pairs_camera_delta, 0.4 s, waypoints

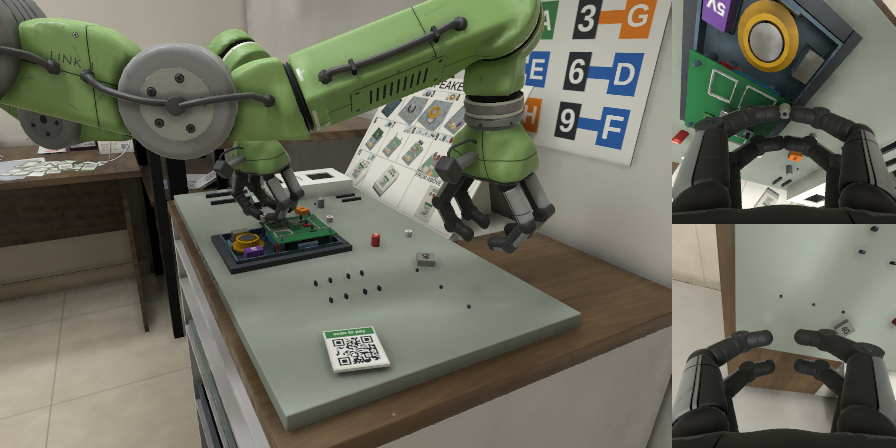R 189 19 560, 13 86 48, -67 -28 69, 21, tips 18 -18 131, 18 18 131, -18 18 131, -18 -18 130. L -108 -13 775, 12 86 50, -83 -19 53, 7, tips 18 12 130, 18 -11 131, -18 -6 129, -18 6 130. Base. Camera 1184, 1 -93 -36

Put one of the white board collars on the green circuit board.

R: position x=+0 y=+0 z=+0 grip=+1 thumb thumb_x=+0 thumb_y=+0 thumb_z=+0 index index_x=+0 index_y=+0 index_z=+0 middle middle_x=+0 middle_y=+0 middle_z=+1 ring ring_x=+0 ring_y=+0 ring_z=+0 | L: position x=+0 y=+1 z=+1 rotation rx=+0.0 ry=-0.1 rz=+0.1 grip=+8 thumb thumb_x=+0 thumb_y=+5 thumb_z=+0 index index_x=+0 index_y=-5 index_z=+0 middle middle_x=+0 middle_y=-6 middle_z=+0 ring ring_x=+0 ring_y=+5 ring_z=+0 | base forward=+0 left=+0 turn_left=+0.0
